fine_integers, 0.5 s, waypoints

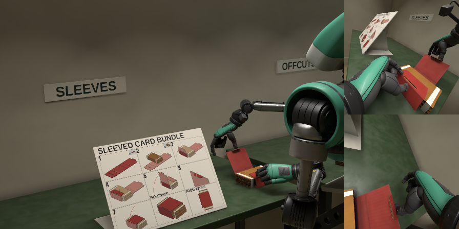R 622 -14 94, -3 -3 -100, 74 67 -4, 46, tips 11 5 121, 15 89 123, 6 44 74, -10 40 66, -22 39 59. L 411 -6 48, 85 -17 -50, -34 -90 -26, 19, tips 14 -21 124, 15 -66 124, 6 -43 74, -10 -40 66, -21 -39 59. Base. Camera -623 1305 634, 75 -63 -20, -65 -76 -4
62182,-1369,9418,-12596,-28579,560,4626,1137,484,12077,1504,8868,12294,617,4353,7402,-982,4032,6589,-2155,3910,5940,41079,-618,4771,-25899,6736,-15456,1882,1381,-2096,12413,1497,-6613,12411,634,-4344,7426,-975,-3993,6563,-2128,-3916,5945,0,0,0

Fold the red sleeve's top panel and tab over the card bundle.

55229,325,11418,-12186,-27952,2632,4256,1444,908,12033,1498,8844,12289,617,4361,7376,-986,4027,6568,-2139,3911,5884,41212,-559,3935,-26049,6390,-15217,1992,1713,-2117,12480,1201,-6976,12463,623,-4391,7426,-990,-3974,6485,-2104,-3926,5948,3,3,1
